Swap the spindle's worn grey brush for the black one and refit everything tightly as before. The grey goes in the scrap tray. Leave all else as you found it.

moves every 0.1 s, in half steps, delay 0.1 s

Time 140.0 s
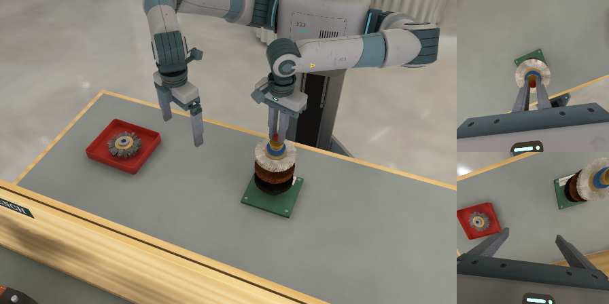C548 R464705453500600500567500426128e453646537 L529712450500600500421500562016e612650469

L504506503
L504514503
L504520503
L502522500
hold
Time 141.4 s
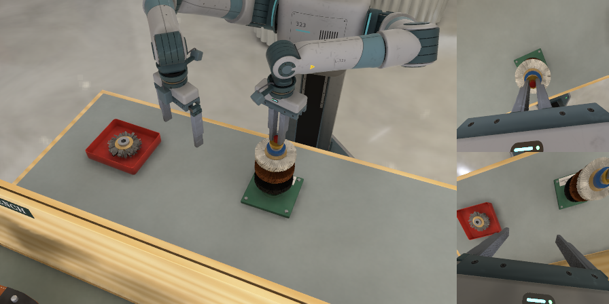C548 R464705453500600500567500426128e453647537 L529713450500600501421500562016e612650469

hold
hold
hold
L502494502500500500533
hold
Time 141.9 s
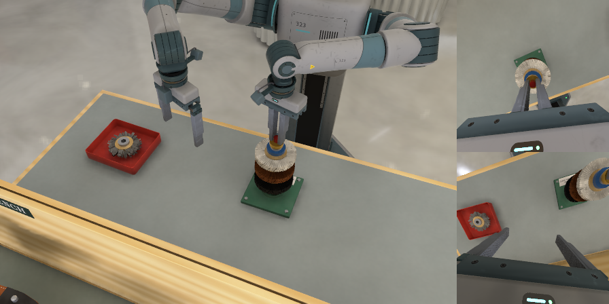C548 R464705453500600500567500426128e453646537 L529713450500600500421500562016e612649469

hold
hold
L504482501
L504448501
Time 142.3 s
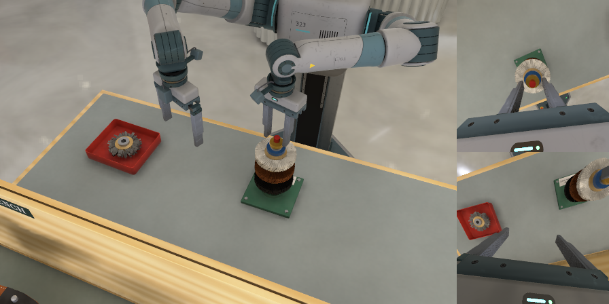C548 R464705453500600500567500426128e453646537 L529712450500600500421500562049e612649469

L512416500500500500540
L529400496500500500540
L560416490500500500540e539466511
L592446478500500500540e573478500
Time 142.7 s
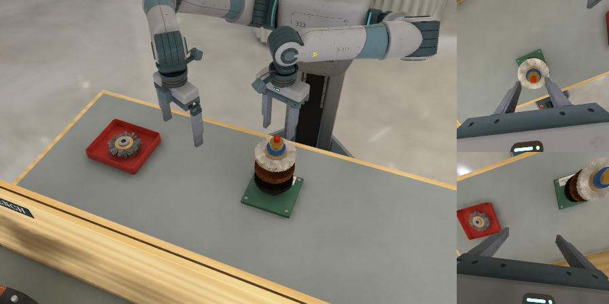C548 R464705453500600500567500426128e453646537 L530702449500600501421500562079e612645471

L617476472500500500538e600492490
L627492469e611504485
L625498471e609510489
L615498473e598514491
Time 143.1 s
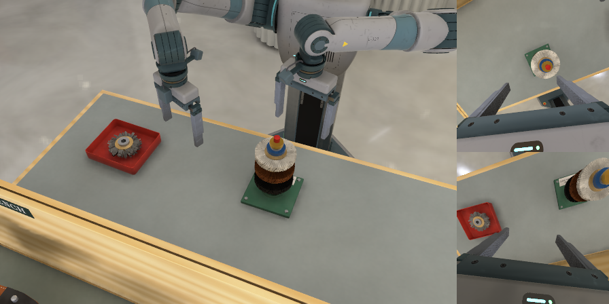C548 R464705453500600500567500426128e453646537 L547695445500600500421500562127e627642471

L590498480e573512496
L554498489
hold
hold
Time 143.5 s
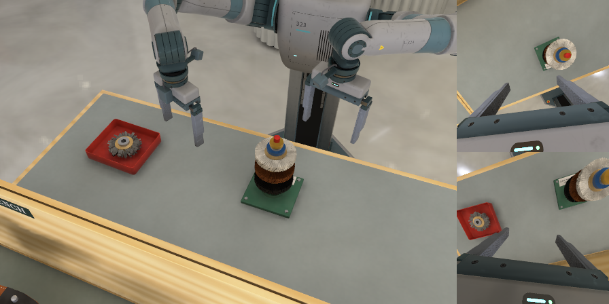C548 R465705453500600500567500426128e453646537 L563695441499600500421499562127e642643470

hold
hold
hold
hold
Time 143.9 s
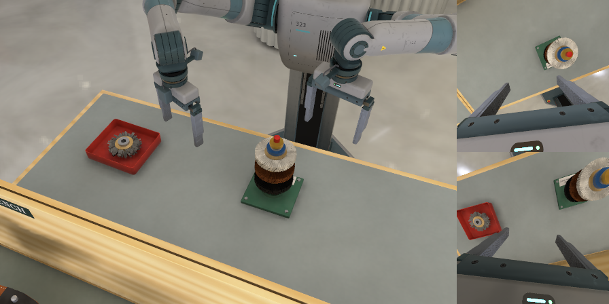C548 R464705453500600500567500426128e453646537 L563695441500600501421500562127e642643470

hold
hold
hold
hold
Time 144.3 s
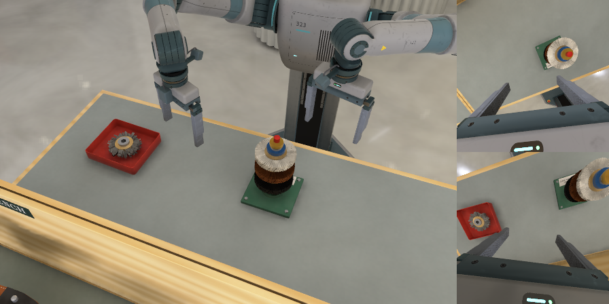C548 R465705453500600500567500426128e453646537 L563695441500600501421500562127e642643470

hold
hold
hold
hold
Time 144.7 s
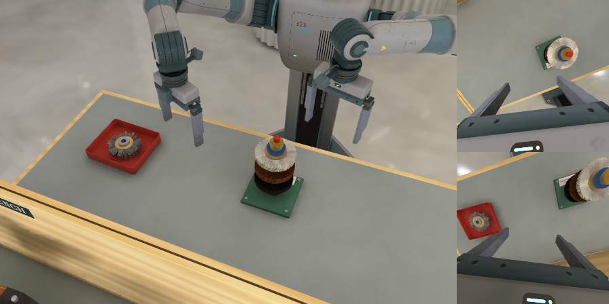C548 R465705453500600500567500426128e453646537 L563695441500600501421500562127e642643470

done
